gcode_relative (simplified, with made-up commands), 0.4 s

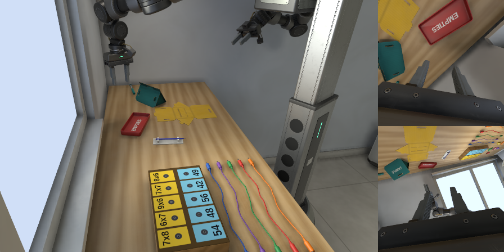R 287 54 1069, -7 89 -45, -99 1 17, 40. L 465 600 937, 0 -1 -100, 2 100 -1, 50. Base. Camera -545 1107 1323, 65 -59 -48, -66 -75 3

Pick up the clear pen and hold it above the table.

T1 G91 G1 X-0.1 Y-0.3 Z-0.1
M100 (base) 75.4 -8.0 -12.8
